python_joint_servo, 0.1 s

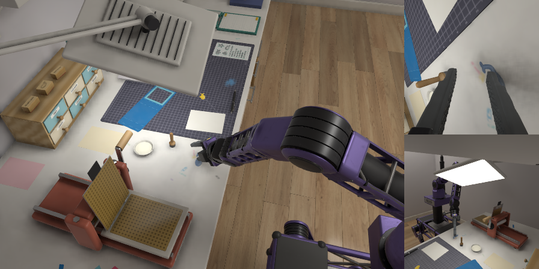R joints -6 53 -32 106 -3 -14 -51, 604 -262 31, 54 -46 -71, -54 46 -71, 39. Torso joints 65. Camera 418 410 891, 16 -65 -74, -97 -24 0
arm.servo_j([-0.112, 0.929, -0.553, 1.852, -0.060, -0.248, -0.891])
arm.gripper.move(0.039)
torso.move(0.065)

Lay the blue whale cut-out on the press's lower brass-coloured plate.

arm.servo_j([-0.078, 0.919, -0.525, 1.871, -0.102, -0.287, -0.906])
arm.gripper.move(0.040)
